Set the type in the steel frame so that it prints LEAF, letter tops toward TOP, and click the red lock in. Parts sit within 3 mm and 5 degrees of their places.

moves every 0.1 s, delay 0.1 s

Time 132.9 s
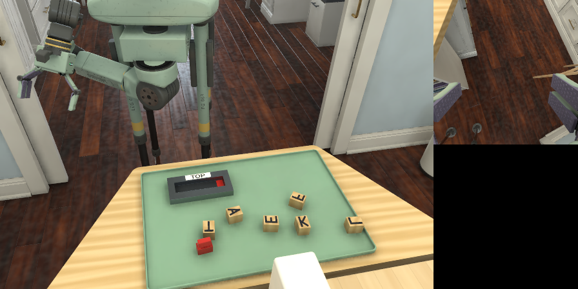C540 R386639457475583450403480516120e369650545

hold
B500503500
B500510500
B500520500
B500529500
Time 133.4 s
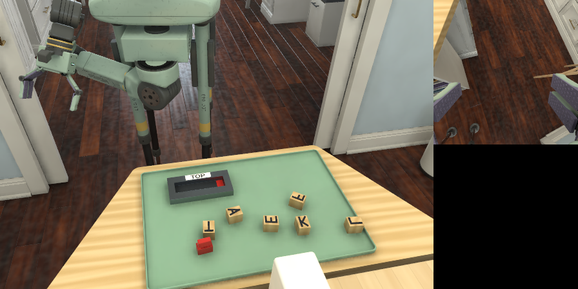C540 R388639457475583450403480516120e370650545

B500534501
B500535501
B500532500
B500526500
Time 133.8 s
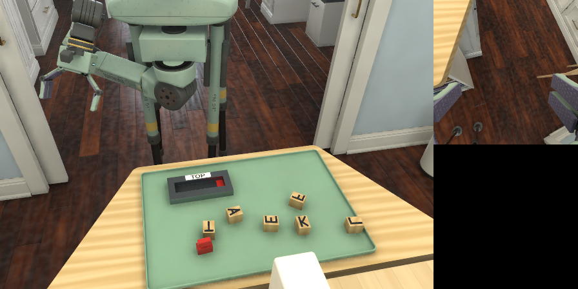C540 R403639456475583450403480516120e383650544

B500518500
hold
hold
hold
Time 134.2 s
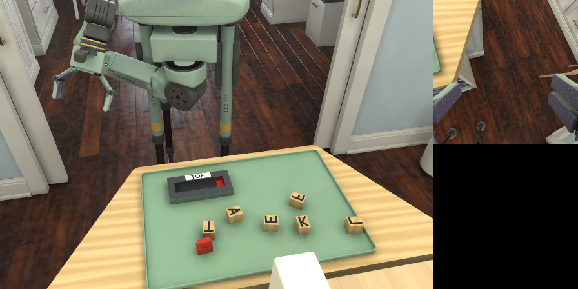C540 R409639456475583450403480516120e392650544

hold
hold
hold
hold
Re498503496
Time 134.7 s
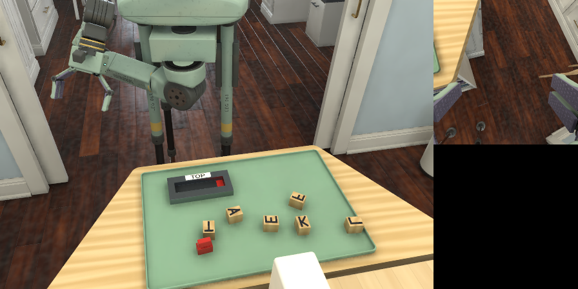C540 R409639456475583450403480516120e391650544

Re494508485
Re491513479
R502500499500500500460e492511481
R510502497501501500460e497497490
